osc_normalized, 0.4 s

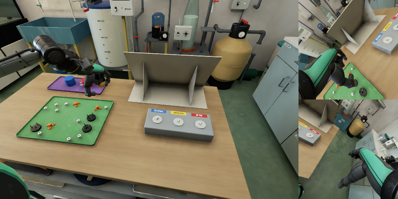R 381 -321 257, -1 0 -100, 100 0 -1, 96, tips 15 -12 123, 21 106 124, 4 106 125, -13 107 122, -28 104 102. L 465 340 191, -1 1 -100, -98 20 1, 34, tips 15 -13 111, 15 -81 112, 6 -44 75, -10 -40 66, -22 -39 60. Base. Head 17 39. Camera 103 25 532, 71 23 -66, 30 -96 -1

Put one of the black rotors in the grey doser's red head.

[0.000, 0.000, 0.000, 0.000, 0.000, 0.000, -1.00, 0.000, 0.000, 0.000, 0.000, 0.000, 0.000, 0.000, 0.000, 0.000, 0.000, 0.000, 0.000, 0.000, 0.000, 0.000, -0.011, 0.333, -0.458, 0.013, -0.003, -0.115, 0.27, 0.000, 0.000, 0.000, 0.000, 0.000, 0.000, 0.000, 0.000, 0.000, 0.000, 0.000, 0.000, 0.000, 0.000, 0.000, 0.000, 0.000, 0.000, 0.000, 0.000]
